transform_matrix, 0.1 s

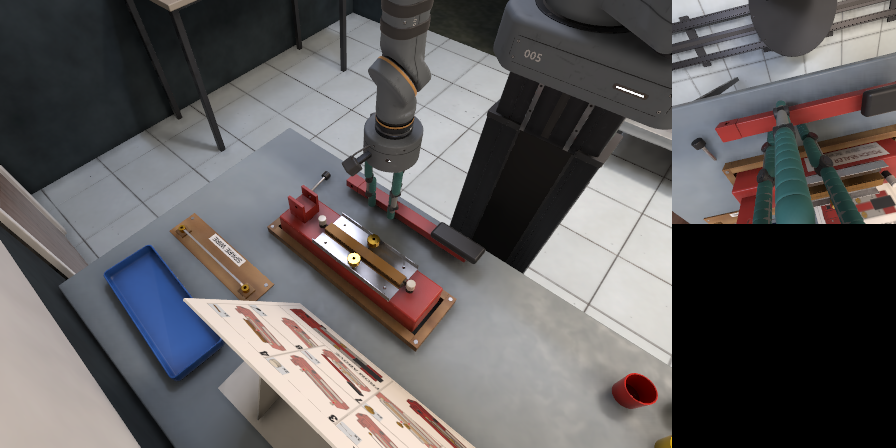R 282 -162 32, 0 0 -100, -50 87 0, 41. Base. Camera 724 129 665, -42 -42 -80, -68 74 -3
matrix: -0.867 -0.498 0.000 0.282 -0.498 0.867 0.004 -0.162 -0.002 0.004 -1.000 0.032; gripper: 0.041
base: 0.000 0.000 0.000

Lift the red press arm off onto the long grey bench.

gripper: 0.055
